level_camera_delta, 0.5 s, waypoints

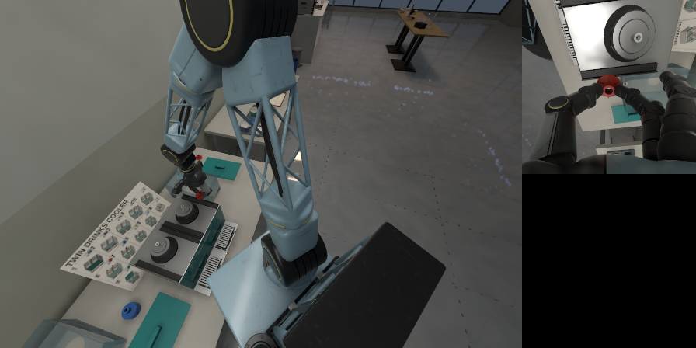R -282 688 450, -2 100 2, -90 -3 44, 17, tips 0 -22 176, 30 94 176, 0 18 177, -30 94 176. Base. Camera 993, 0 78 63, 100 0 0

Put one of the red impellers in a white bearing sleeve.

R426491443499502499485t500509497i500500500m500487496r500500500 B500500500
